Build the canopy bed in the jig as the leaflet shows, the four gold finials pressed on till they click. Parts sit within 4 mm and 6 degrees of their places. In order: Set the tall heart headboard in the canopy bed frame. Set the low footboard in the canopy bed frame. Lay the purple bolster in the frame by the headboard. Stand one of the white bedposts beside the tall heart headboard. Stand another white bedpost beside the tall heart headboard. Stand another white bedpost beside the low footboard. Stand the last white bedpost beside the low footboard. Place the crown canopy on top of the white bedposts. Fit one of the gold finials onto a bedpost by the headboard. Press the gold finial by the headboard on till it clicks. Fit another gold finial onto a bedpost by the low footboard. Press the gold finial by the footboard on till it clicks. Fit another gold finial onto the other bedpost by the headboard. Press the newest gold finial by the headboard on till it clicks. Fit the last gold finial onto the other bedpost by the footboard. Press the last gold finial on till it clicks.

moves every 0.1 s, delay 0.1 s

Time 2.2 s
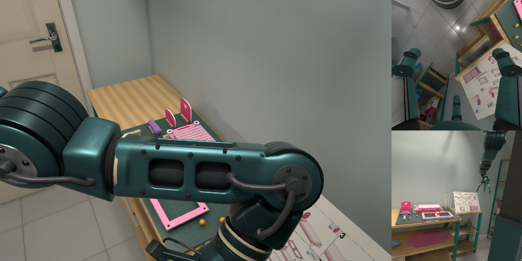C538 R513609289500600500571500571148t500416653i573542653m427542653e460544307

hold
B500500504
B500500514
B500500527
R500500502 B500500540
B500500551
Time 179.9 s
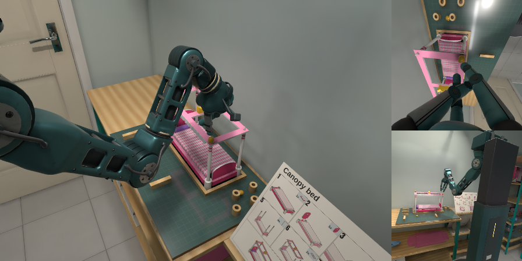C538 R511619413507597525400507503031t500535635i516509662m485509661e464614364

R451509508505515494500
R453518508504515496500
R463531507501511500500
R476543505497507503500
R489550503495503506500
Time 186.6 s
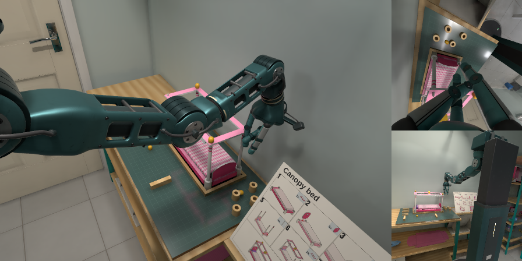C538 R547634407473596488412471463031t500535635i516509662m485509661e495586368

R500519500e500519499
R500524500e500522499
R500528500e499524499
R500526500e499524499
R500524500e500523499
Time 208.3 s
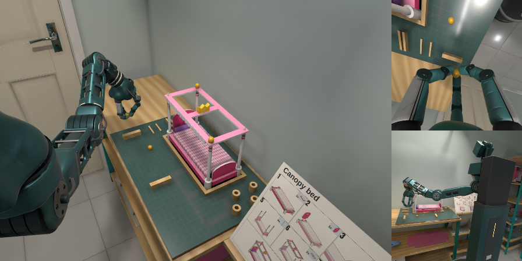C538 R437653475499600507406502467011t500485651i511506651m489507651e425619403

R540469504500492500500t500516492i483488489m517488489
R539470503500492500500i484488489m516488489
R538471503500493500500i484488489m516488489
R537472504501493500500t500516491i484488489m516488489
R534474503501493500500i485488490m515488490
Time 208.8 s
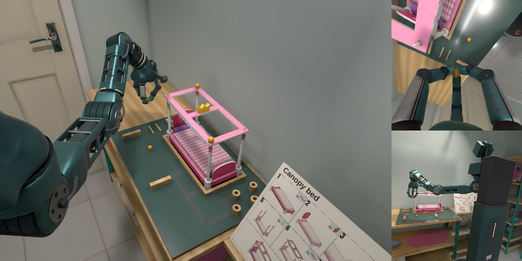C538 R460635477498600507412501452011t500485652i511507651m489507651e441607406

R530476502500494500500t500516492i485488490m515488490
R527479502500495500500i485488490m515488490
R524483503501495500500i485488490m515488490
R520489502501496500500i485488490m515488490
R515495501i485488490m514488490
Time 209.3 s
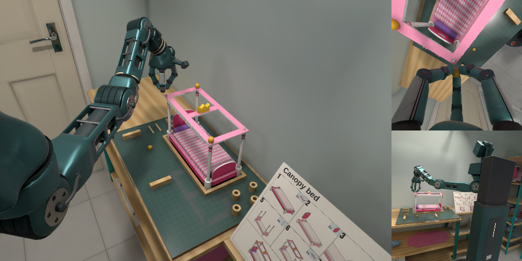C538 R475625478497600507417502444011t500485652i511507651m489507651e450596406

R508503501500499500500t500515492i486488490m514488490
R502507501i486488490m514488490
R500506500i486488491m513488491
Ri486488491m513488491
Ri486488491m513488491
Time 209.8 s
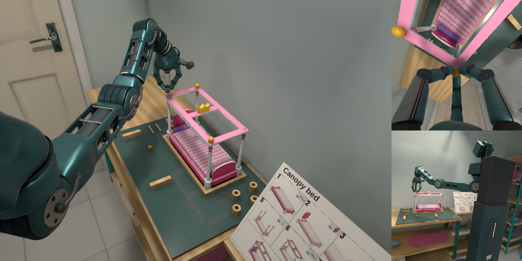C538 R477626478497600507418501443011t500485652i512507651m489507651e452597405

Ri486487490m513488491
Ri487487490m513488491
Ri487487491m513488491
Ri487487491m513488491
R500503500499500500500i487487491m512488491
R500505500i487487491m512488492
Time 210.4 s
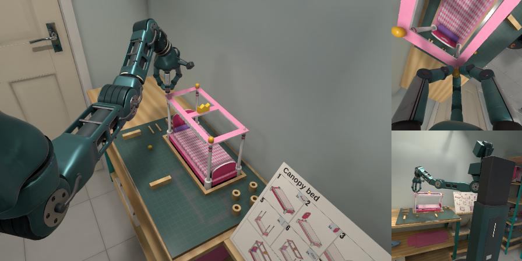C538 R477627478497600507418501443011t500485652i511507651m489507651e452597405

R500505500499500499500i487487491m512488492
R500505500t500516492i487487491m512488492
R500506500i488487491m512488491
R500506499t500515492i488487491m512488491
R501504499i488487491m512488491
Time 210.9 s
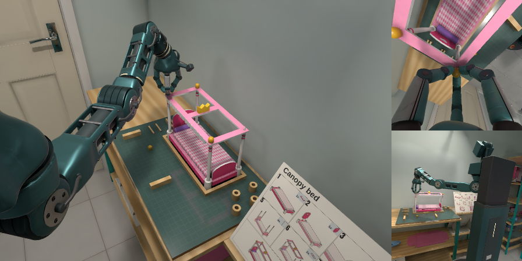C538 R477630478498600506418501443011t500485652i512507651m488507651e451599405

R501502500i488488492m512488492
Rt500514492i488487491m511488492
Ri488487491m511488492
Ri488487491m511488492
Rt500516492i488487492m512487492
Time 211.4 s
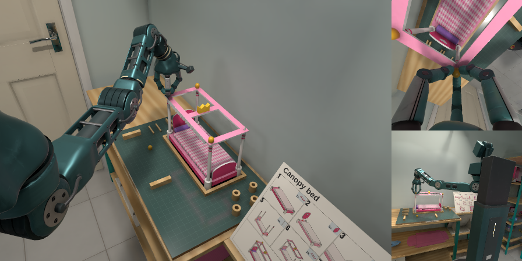C538 R477631478498600506418501443011t500485651i512507651m488507651e451599405

Rt500512494i491491494m509491494
Rt500503499i497497499m503497499
Rt500499500i501500500m499500500
Rt500499500m499501500
Rt500498499i502501499m498501499
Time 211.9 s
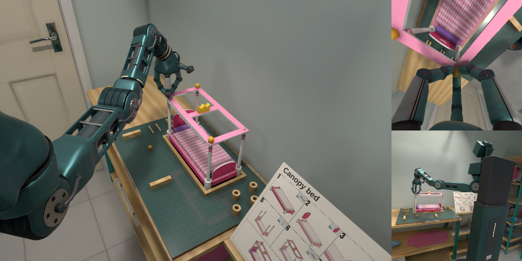C538 R477631478498600506418501443014t500483652i513507652m487507652e451599405

Rt500498499i502501499m498501499
Rt500496500i503502500m497502500
Rt500497500i503502500m497502500
Rt500498501i504502501m497502501
Rt500499501m497502501
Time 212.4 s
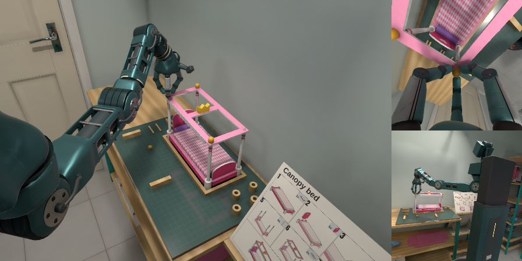C538 R477631478498600506418501443022t500479652i516509652m484509651e451599405

R500499500500497500500t500499501
R500498500498489500500i502501500
R500497501497481499500t500499500i501501500
R500496501497478498500
R500497501498480498500
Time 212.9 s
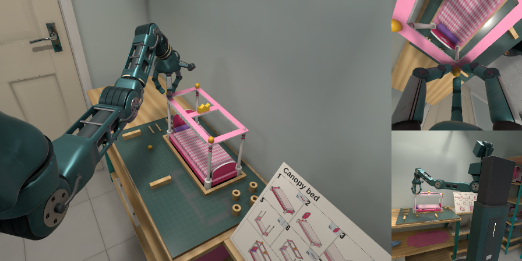C538 R477630478498600502431500428027t500478652i519511652m481511652e453598405

R500498501499488498500
hold
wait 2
Rt500503500i498499500m503499500
Rt500505500i496498500m504498500
hold
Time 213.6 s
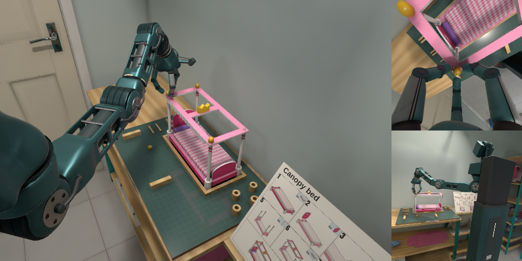C538 R477629479500600500442500418025t500479652i518511652m482510652e453598405

Rt500505500i496498500m504498500
Rt500505500i496498500m504498500
Rt500501500i499500500m501500500
Rt500506497i493496496m508496496
hold
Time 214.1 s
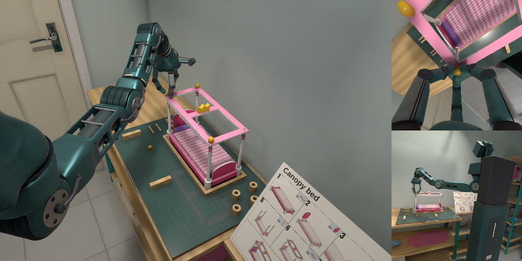C538 R477629479500600500442500418015t500485653i514508652m486508653e453598405

Rt500505498i494496497
Rm504498499
hold
R500504500m502499499
R500507500i498498499
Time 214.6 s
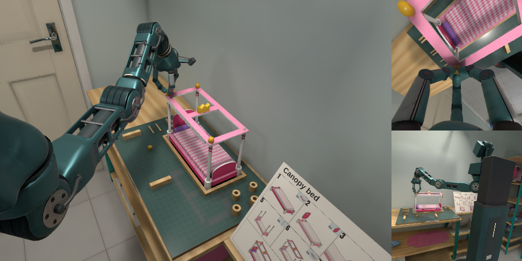C538 R477629479500600500442501418006t500488651i510506650m491505651e453598405

R500509500
R500512500
R500513500
R500514501
hold
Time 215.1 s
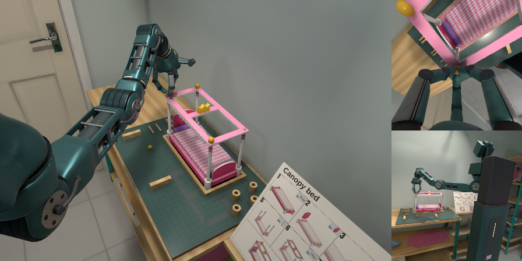C538 R477630478501600502442502418006t500489650i510506650m490506650e453600405

R500512500
R500508500
R500504501
R500502501
R500500500
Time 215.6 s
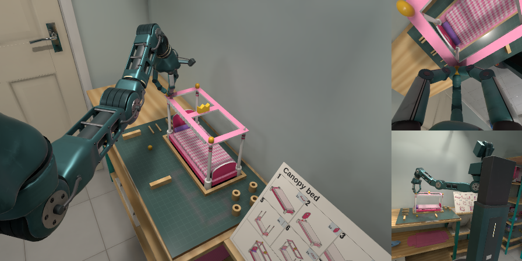C538 R477629479500600501442501418007t500489651i510506650m490506650e453598405

R500499500
R500500500
Rt500502499i498498499
Ri498498499
Ri498498500m501499500
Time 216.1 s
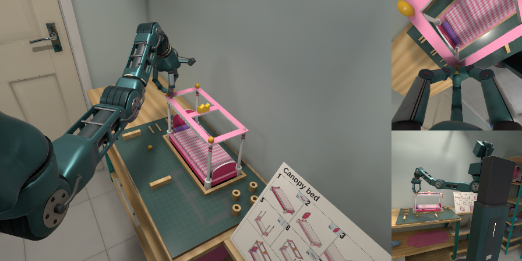C538 R477629478500600500442500418007t500488651i511506651m490506650e453598405

Rt500501500i499500500m501500500
Rt500499500i501500500m499500500
Rt500498500i502501500m499501500
Rt500497500i502501500m498501500
Rt500497500i503502500m497502500
Rt500493501i506504501m494504501
Rt500493501i507504501m493504501
Rt500494501i505503501
Ri503502501m496502501
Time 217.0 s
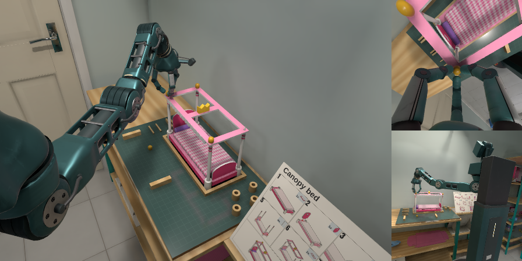C538 R477629479500600500442500418020t500482651i516509651m485509651e453598405

R500500500t500498501m498501501
R500503500
R500505500
hold
R500501500
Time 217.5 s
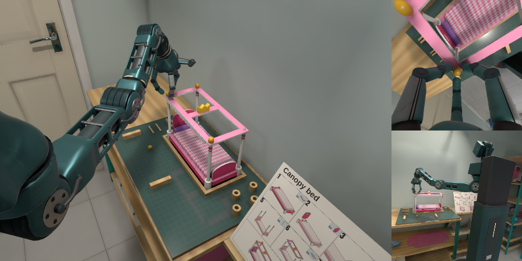C538 R477630479500600500442500418027t500478653i519511652m481511652e453599405

hold
hold
Rt500504500i498499501m502499501
Rt500506500i497498501m504498501
Ri496498500m504498500
Rt500506500i495497500m505497500
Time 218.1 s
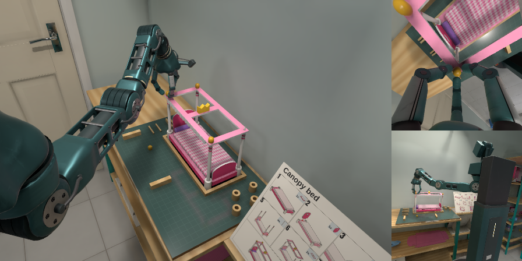C538 R477631479500600500442500418020t500483653i517510653m484509653e453599405

Rt500503499i496498498m504498498
Rt500509496i488493494m512493494
Rt500503499i497498499m503498499
Rt500507497i492495496m508495496
Rt500511495i486492493m514492493
Rt500512494i485491491m515491491
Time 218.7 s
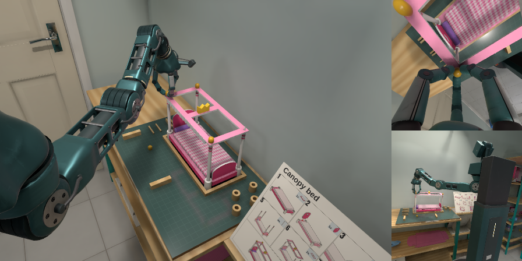C538 R477631479500600500442500418013t500486652i513508652m487508652e453599405

Rt500510495i487492493m513492493
Rt500509496i488493494m512493494
Ri489494494m511493494
Rt500508496m511494494
Ri490494494m510494494
R500499500t500507497i491494495m510494495
R500498500m509494495
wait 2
R500499499i491495495
Ri492495496
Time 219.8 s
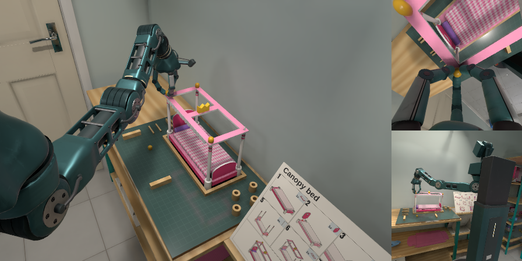C538 R477630479500600500442500418012t500486652i513508652m487508652e453599405

Rt500507497
Rm509495496
hold
R500502500
R500504500
Rt500506497i492495496m508495495
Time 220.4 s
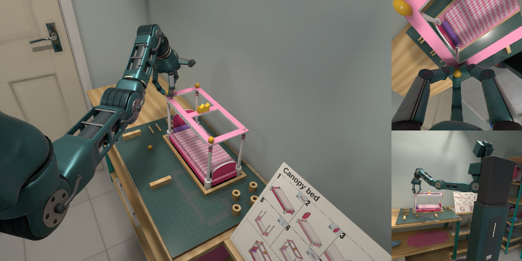C538 R477631479500600500442500418013t500486652i513508652m487508653e453599405

Ri493495496
Rm507495496
hold
Rt500504498i494496497m506496497
Rt500501499i498499499m502499499
Rt500499500i501500500m499500500
Rt500499500i501501500m499501500
Rt500498500i502501500m498501500
Rt500497500i502501500m498501500
Rt500493500i505503500m495503500
Rt500491500i506504500m494504500
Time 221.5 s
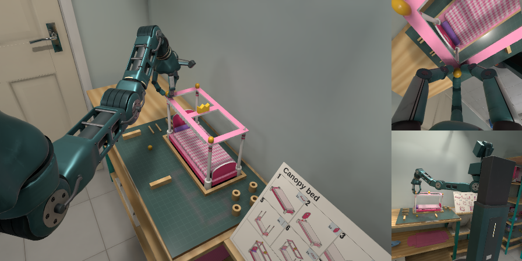C538 R477631479500600500442500418020t500482652i516509652m484509652e453600405

hold
hold
Ri502501500m498501500
hold
R500498500
R500488500
